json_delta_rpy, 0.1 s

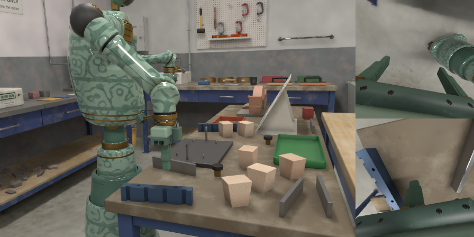R 162 -625 67, -1 -3 -100, 46 89 -3, 0. L 335 376 160, 0 -1 -100, -53 -85 0, 110. Base. Camera 53 -1455 368, 17 97 -19, 98 -18 -3

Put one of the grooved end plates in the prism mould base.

{"right": {"position": {"x": -11.6, "y": -12.1, "z": 9.5}, "rotation": {"roll": 0.2, "pitch": -0.1, "yaw": 1.0}, "grip": 0.36}}
